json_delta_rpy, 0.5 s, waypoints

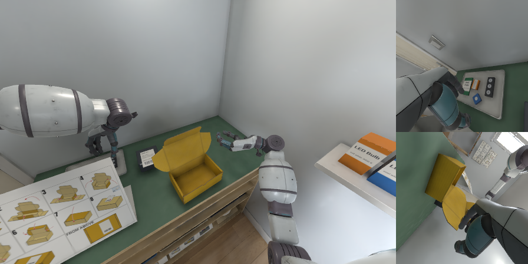R 680 -250 1062, 86 51 1, -51 86 7, 32, tips 21 31 153, 30 84 154, 6 84 154. L 653 338 1063, -22 15 -96, -38 -92 -5, 57, tips 21 -19 153, 30 -97 154, 6 -97 154. Base. Camera 149 -16 1531, 77 -14 -62, -18 -98 0

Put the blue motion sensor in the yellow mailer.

{"right": {"position": {"x": 0.4, "y": 0.2, "z": -0.4}, "thumb": {"thumb_x": 0.0, "thumb_y": -0.1, "thumb_z": -0.1}, "index": {"index_x": 0.0, "index_y": 0.4, "index_z": 0.1}}, "left": {"position": {"x": 1.4, "y": 92.5, "z": -108.1}, "rotation": {"roll": -1.7, "pitch": -3.7, "yaw": 15.2}, "thumb": {"thumb_x": 0.0, "thumb_y": 0.1, "thumb_z": 0.0}, "index": {"index_x": 0.0, "index_y": 0.1, "index_z": 0.0}, "middle": {"middle_x": 0.3, "middle_y": -0.2, "middle_z": 0.0}}, "base": {"forward": 0.2, "left": 0.0, "turn_left": 0.0}}
